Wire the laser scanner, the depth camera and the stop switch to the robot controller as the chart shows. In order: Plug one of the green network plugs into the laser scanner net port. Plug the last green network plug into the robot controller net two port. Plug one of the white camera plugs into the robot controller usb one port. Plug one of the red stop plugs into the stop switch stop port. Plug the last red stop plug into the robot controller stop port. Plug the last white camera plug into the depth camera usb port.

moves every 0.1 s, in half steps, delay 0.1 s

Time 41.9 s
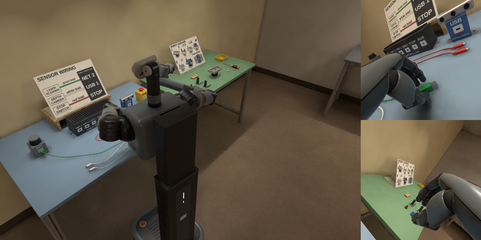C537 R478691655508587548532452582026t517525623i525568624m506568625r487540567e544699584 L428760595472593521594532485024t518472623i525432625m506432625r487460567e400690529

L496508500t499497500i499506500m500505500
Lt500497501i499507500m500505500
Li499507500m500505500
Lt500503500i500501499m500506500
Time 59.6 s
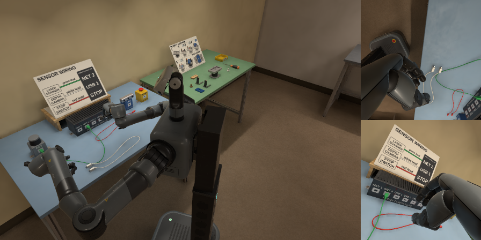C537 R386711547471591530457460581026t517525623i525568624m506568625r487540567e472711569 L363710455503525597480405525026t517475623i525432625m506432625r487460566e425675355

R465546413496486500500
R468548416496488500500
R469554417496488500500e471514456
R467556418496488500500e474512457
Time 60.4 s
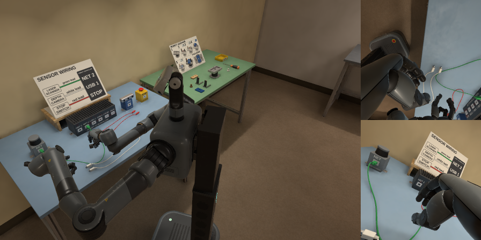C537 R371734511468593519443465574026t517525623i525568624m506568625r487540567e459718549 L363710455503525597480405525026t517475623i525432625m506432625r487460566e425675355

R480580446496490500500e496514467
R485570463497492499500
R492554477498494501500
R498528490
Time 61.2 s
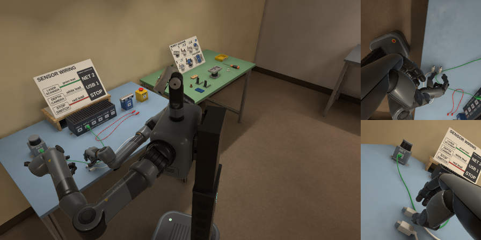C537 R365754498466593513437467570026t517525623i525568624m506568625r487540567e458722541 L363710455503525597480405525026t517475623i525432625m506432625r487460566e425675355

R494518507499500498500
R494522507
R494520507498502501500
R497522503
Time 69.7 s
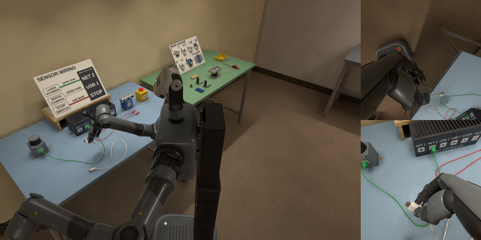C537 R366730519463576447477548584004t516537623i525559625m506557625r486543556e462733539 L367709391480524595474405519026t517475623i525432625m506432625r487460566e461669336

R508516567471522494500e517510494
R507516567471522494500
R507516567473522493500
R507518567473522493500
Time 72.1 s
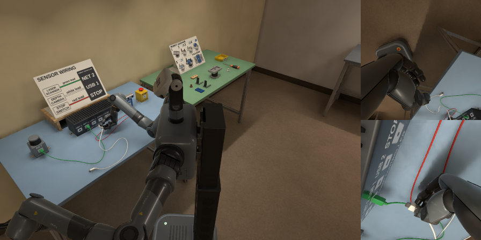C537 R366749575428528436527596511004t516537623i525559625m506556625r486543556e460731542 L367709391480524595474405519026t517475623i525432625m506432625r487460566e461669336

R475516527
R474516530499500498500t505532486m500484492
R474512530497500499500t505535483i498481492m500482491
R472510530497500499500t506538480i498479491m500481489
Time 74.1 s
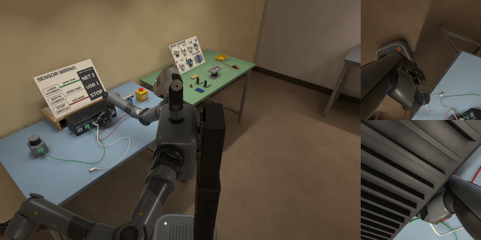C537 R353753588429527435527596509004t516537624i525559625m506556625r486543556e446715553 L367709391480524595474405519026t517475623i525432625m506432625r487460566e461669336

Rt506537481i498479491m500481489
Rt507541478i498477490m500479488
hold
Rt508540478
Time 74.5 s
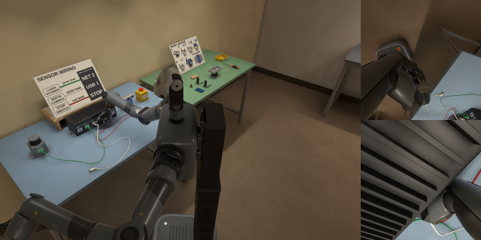C537 R352753589430527434528596509003t515537624i524558625m506556625r486543556e445714554 L367709391480524595474405519026t517475623i525432625m506432625r487460566e461669336

R494496505t508540478
R491496509
R488496512
R484496514
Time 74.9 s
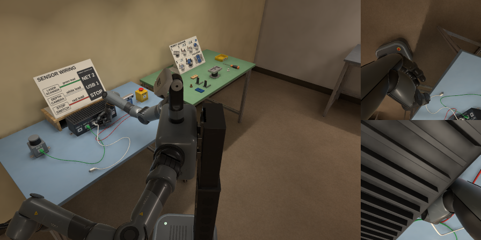C537 R352753589430527434528596509003t514538623i524558625m506557625r486543556e445713554 L367709391480524595475405519026t517475623i525432625m506432625r487460566e461669336

R482496515
hold
hold
hold
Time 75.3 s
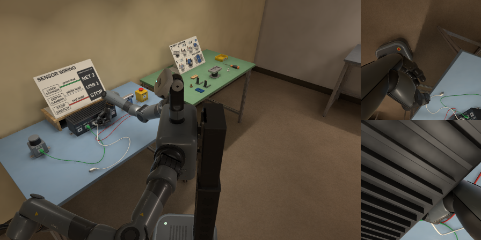C537 R352753590430527434528595509003t514538623i524558625m506557625r486543556e443710555 L368709390480524595475405519026t517475623i525432625m506432625r487460566e461669336

R492496506
R498496501
R501496497
R503496497
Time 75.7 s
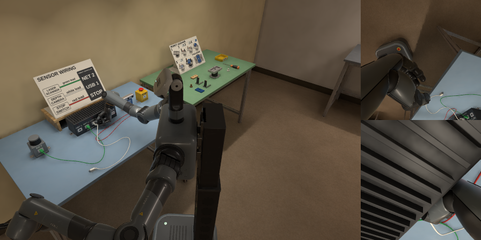C537 R352753589429527435528596509003t514538624i524558625m506556625r486543556e444712554 L367709391480525595474405519026t517475623i525432625m506432625r487460566e461669336

R505496496
hold
hold
R502498499501498497500t507540479r500500501
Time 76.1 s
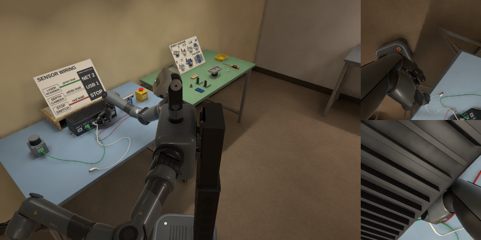C537 R352753589429527435528596509003t515537624i524558625m506556625r486543556e445714554 L367710391480525595474405519026t517475623i525432625m506432625r487460566e461669336

R500496500505498496500t505529486i499484493m500486492r500499503
R500496500508500494500t503508496i500498498m500499497r500497506
R499496498510500493500t502492500i501507499m500509499r500499507
R500496500509500491500t501490500i501507499m500510499r500499506
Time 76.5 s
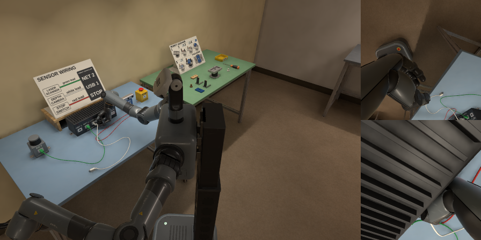C537 R352753589430532436531594513006t516537623i525560625m506558624r487541560e444713554 L367709391480525595474405519026t517475623i525432625m506432625r487460566e461669336

R501496502511500491500t501489500i501506499m500509500r500500505
R506494504513500490500t500494500i500503500m500504500
R511490506512500488500t500499500m500500501
R520486511i500499501
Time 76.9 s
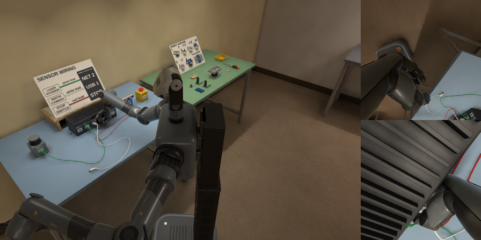C537 R353752590433543439538590521024t517526623i525567624m506567624r487541566e444713553 L367710391480525595474405519026t517475623i525432625m506432625r487460566e461669336

R526482514
R539482517
R546476514
R544452495
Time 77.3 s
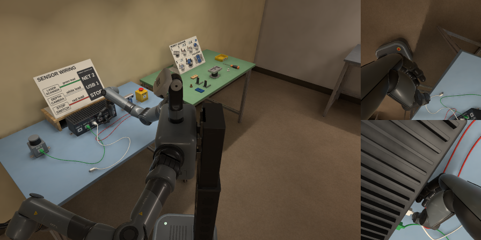C537 R359748593434545440540589523022t517527623i525566625m506566625r487541566e447715554 L367710391480525595474405519026t517475623i525432625m506432625r487460566e461669336

R539428474498500501500e526526495
R537416465496500502500e534520507
R537416465495500504500t500498501i500502500m500502500e543510522
R538416467494498505500e550500537
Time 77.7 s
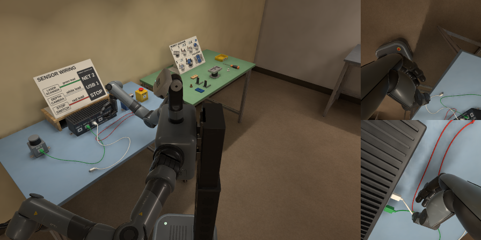C537 R368733588433544440539589522022t517527623i525566625m506566625r487541566e454721554 L367710391480524595474405519026t517475623i525432625m506432625r487460566e461669336

R536416468492498506500t500498500e554490546
R533416472488498508500e549486544
R528422474483498512500e537488534
R519448483484498514500e527496516
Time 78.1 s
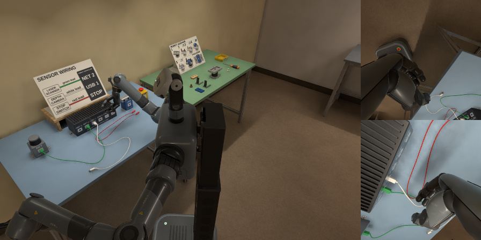C537 R375715582431537438534592517026t517525624i525568625m506568625r487541566e465720563 L367709391480524595474405519026t517475623i525432625m506432625r487460566e461669336

R509476491486498513500e519502507
R502494499490500507500e510502502
hold
hold
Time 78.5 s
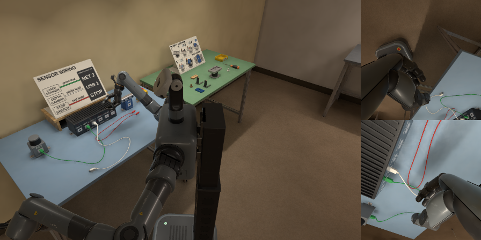C537 R377710580429527435528596509026t517525624i525568625m506568625r487541566e469720565 L367709391480525595474405519026t517475623i525432625m506432625r487460566e461669336

hold
hold
B500500497
B500500492
B500500486
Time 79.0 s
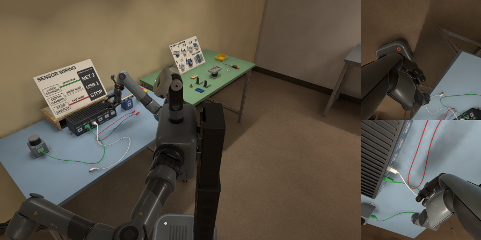C537 R377710580429527435528596509026t517525624i525568625m506568625r487541566e469719565 L367709391480524595474405519026t517475623i525432625m506432625r487460566e461669336

B500500480
R503500501 B500500474
L499500503 B500500469
B500500464
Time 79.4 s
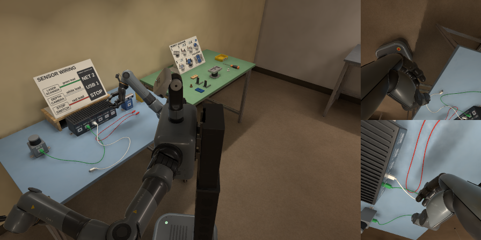C537 R384710587425527439528596508026t517525624i525568625m506568625r487541566e475719567 L363710398485524596475405520026t517475623i525432625m506432625r487460566e454669338

R501500502 B500500460
B500500455
L501498502 B500500450
R503500501 B500500446
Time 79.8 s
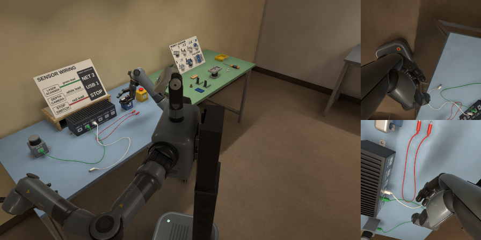C537 R400710600419527448529596504026t517525624i525568625m506568625r487541566e488719570 L357710416497524597478405523026t517475623i525432625m506432625r487460566e440669345

B500500442
B500500438
L500500500 B500500433
B500500429
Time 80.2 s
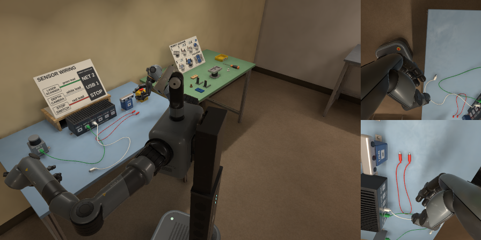C537 R426710616411527463529596499026t517525624i525568625m506568625r487541566e507719571 L352709442513524596482405527026t517475623i525432625m506432625r487460566e421669358

R501500502 B500500426
B500500423
B500500421
R502500499 B500500418
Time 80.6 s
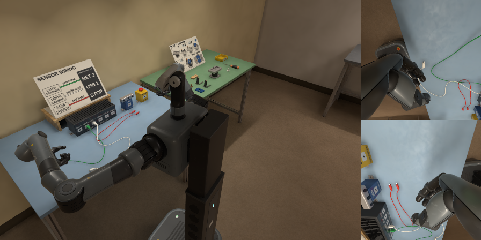C537 R462710630405527483528596493026t517525624i525568625m506568625r487541566e531719568 L352709476534525591489405530026t517475623i525432625m506432625r487460566e401669379

L501500502 B500500417
B500500415
B500500413
B500500412
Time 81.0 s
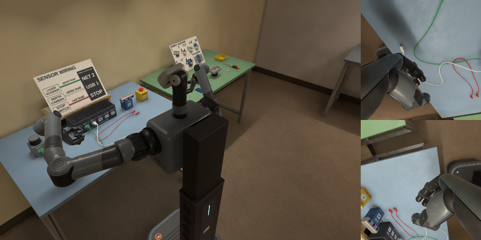C537 R505710635404527507526596486026t517525624i525568625m506568625r487541566e557719558 L360710513555524580496405532026t517475623i525432625m506432625r487460566e385670407

B500500412
B500500412
B500500412
B500500413
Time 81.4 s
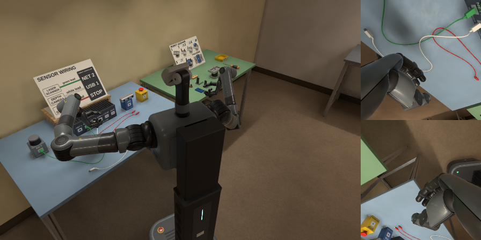C537 R551710630409527532521596480026t517525624i525568625m506568625r487541566e581719541 L380710549574525563505405532026t517475623i525432625m506432625r487460566e375670440

B500500413
B500500415
B500500417
B500500420
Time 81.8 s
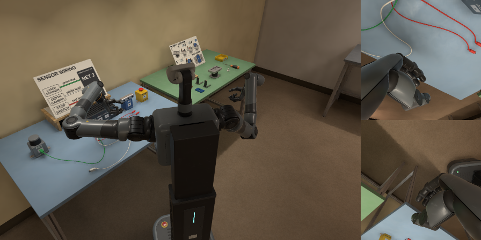C537 R593710612420527554515596475026t517525624i525568625m506568625r487541566e600719519 L407710579588525542513405529026t517475623i525432625m506432625r487460566e375670474

B500500421
L499500498 B500500423
B500500426
B500500430
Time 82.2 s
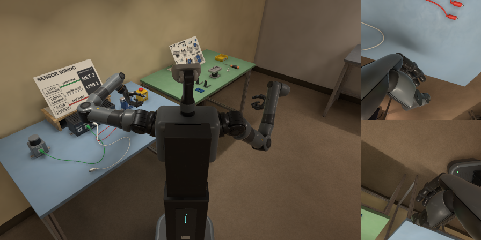C537 R626710587435527571509596472026t517525624i525568625m506568625r487541566e611719496 L437710598595525520519405526026t517475623i525432625m506432625r487460566e382670505

B500500434
B500500438
R498498501 L497500499 B500500442
B500500446
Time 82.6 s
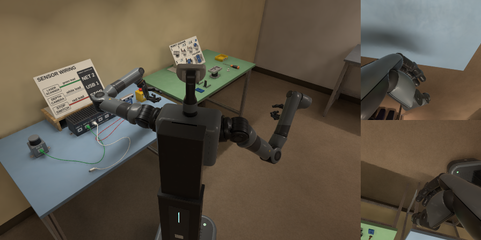C537 R650710561451527583503596471026t517525624i525568625m506568625r487541566e616719474 L467710609597525501524405521026t517475623i525432625m506432625r487460566e393670528

B500500451
B500500455
R498500501 B500500461
B500500466
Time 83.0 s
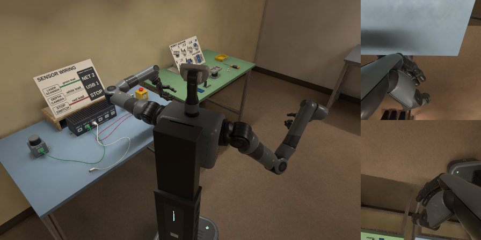C537 R663710538464527589499596471026t517525624i525568625m506568625r487541566e617719457 L490710613596525486527405517026t517475623i525432625m506432625r487460566e405669544

L497500499 B500500471
B500500476
B500500482
R499500503 L498498501 B500500487
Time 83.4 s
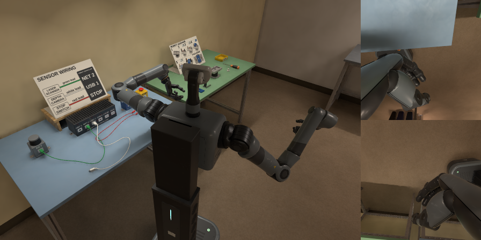C537 R669710523472527592496596471026t517525624i525568625m506568625r487541566e616719447 L503710614594525477528405515026t517475623i525432625m506432625r487460566e413669553

B500500493
L498500501 B502500498
B508500500
B518500501
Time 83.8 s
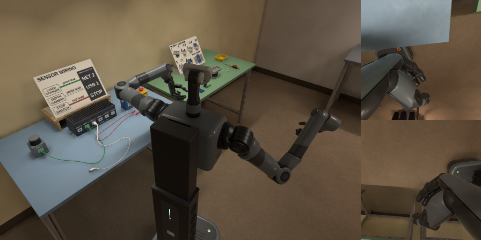C537 R671710519474527593496596471026t517525624i525568625m506568625r487541566e616719444 L507709614594525475529405514026t517475623i525432625m506432625r487460566e416669556

L502502504 B529500500
B539500500
B548500500
B556500501
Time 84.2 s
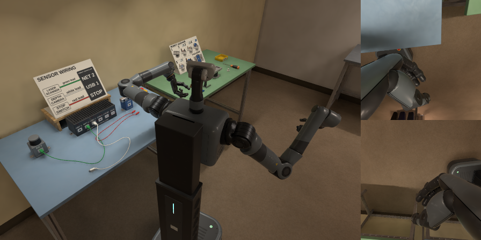C537 R677710529475527593496596471026t517525624i525568625m506568625r487541566e622719454 L513709624594524475528405514026t517475623i525432625m506432625r487460566e421669565

B562500500
B565500500
B568500500
B567500500
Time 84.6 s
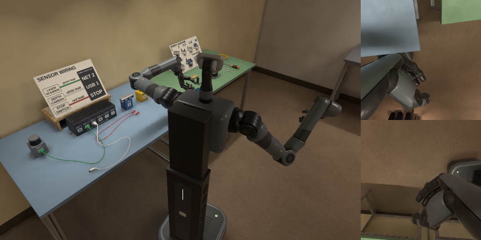C537 R690710552474527593496596471026t517525624i525568625m506568625r487541566e635719477 L526709646594524475529405514026t517475623i525432625m506432625r487460566e434669588

B566500500
B562500500
B557500500
B550500500
